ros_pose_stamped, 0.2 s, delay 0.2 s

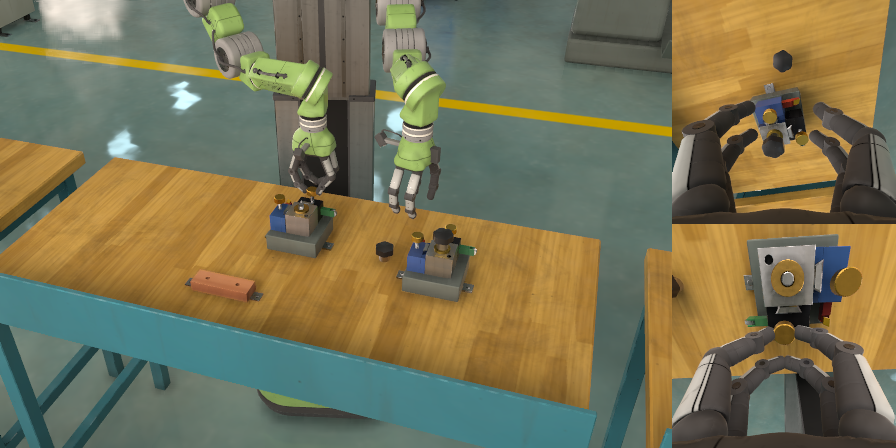R 328 12 115, 0 -1 -100, -28 -96 0, 17, tips 18 -16 145, 18 18 146, -18 5 141, -18 -5 141. L 476 232 175, 0 0 -100, -88 48 0, 64, tips 19 40 147, 18 -40 147, -18 -40 147, -18 40 147. Base. Camera 1732 171 991, -82 -7 -57, -7 100 -2
right_pose: {position: {x: 0.3277, y: 0.0124, z: 0.1149}, orientation: {x: 0.990, y: -0.144, z: 0.000, w: 0.003}}
right_gripper: {position: 0.0174}
right_thumb: {thumb_x: 0.0179, thumb_y: -0.0159, thumb_z: 0.1450}
right_index: {index_x: 0.0184, index_y: 0.0176, index_z: 0.1457}
right_middle: {middle_x: -0.0184, middle_y: 0.0048, middle_z: 0.1411}
right_ring: {ring_x: -0.0184, ring_y: -0.0046, ring_z: 0.1409}
left_pose: {position: {x: 0.4756, y: 0.2320, z: 0.1751}, orientation: {x: -0.509, y: 0.861, z: -0.001, w: 0.001}}
left_gripper: {position: 0.0636}
left_thumb: {thumb_x: 0.0187, thumb_y: 0.0397, thumb_z: 0.1470}
left_index: {index_x: 0.0184, index_y: -0.0398, index_z: 0.1467}
left_middle: {middle_x: -0.0184, middle_y: -0.0397, middle_z: 0.1468}
left_ring: {ring_x: -0.0184, ring_y: 0.0396, ring_z: 0.1466}
base: {forward: 0.0000, left: 0.0000, turn_left: 0.000}

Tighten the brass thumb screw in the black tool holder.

right_pose: {position: {x: 0.3394, y: 0.0236, z: 0.1153}, orientation: {x: 0.813, y: -0.582, z: 0.001, w: 0.000}}
right_gripper: {position: 0.0025}
right_thumb: {thumb_x: 0.0182, thumb_y: 0.0164, thumb_z: 0.1273}
right_index: {index_x: 0.0184, index_y: -0.0275, index_z: 0.1158}
right_middle: {middle_x: -0.0184, middle_y: -0.0260, middle_z: 0.1197}
right_ring: {ring_x: -0.0184, ring_y: 0.0259, ring_z: 0.1195}
left_pose: {position: {x: 0.4757, y: 0.2320, z: 0.1751}, orientation: {x: -0.509, y: 0.861, z: -0.001, w: 0.001}}
left_gripper: {position: 0.0641}
left_thumb: {thumb_x: 0.0187, thumb_y: 0.0400, thumb_z: 0.1470}
left_index: {index_x: 0.0184, index_y: -0.0402, index_z: 0.1467}
left_middle: {middle_x: -0.0184, middle_y: -0.0403, middle_z: 0.1467}
left_ring: {ring_x: -0.0184, ring_y: 0.0399, ring_z: 0.1466}
base: {forward: 0.0000, left: 0.0001, turn_left: 0.000}
